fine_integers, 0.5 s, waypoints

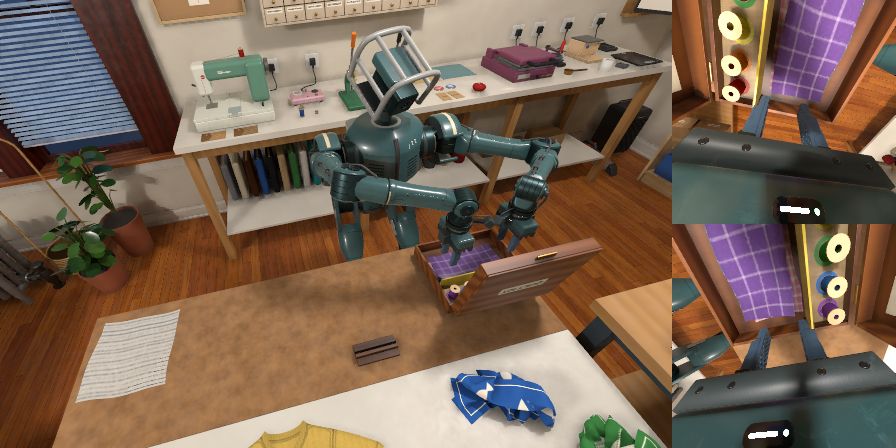R 450 60 118, 1 0 -100, 100 1 1, 40. L 450 251 119, 0 1 -100, -100 -1 0, 40. Base. Camera 979 -374 864, -71 13 -69, 24 97 -6
44954,6009,11832,22103,22283,85,4036,45000,25061,11857,-22221,22082,112,4005,0,0,0

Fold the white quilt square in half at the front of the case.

44935,-12398,10998,22151,22326,32,4336,44802,6668,10751,-22238,22085,138,4305,-1,-19,0
